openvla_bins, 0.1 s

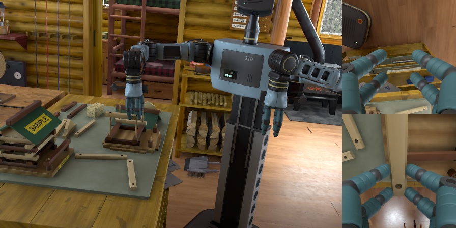R -140 4 1360, 1 94 33, 10 -33 94, 16, tips 19 -17 129, 19 15 129, -19 15 129, -19 -15 129. L 320 49 1112, -8 94 34, -22 31 -92, 32, tips 19 24 131, 19 -24 131, -19 -24 131, -19 24 131. Base. Camera 629, 8 -94 -34

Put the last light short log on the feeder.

128 130 128 128 128 128 2 128 128 128 128 128 128 128 128 128 128 128 128 128 128 128 128 128 128 73 128 128 128 128 128 128 128 128 128 128 128 128 128 128 128
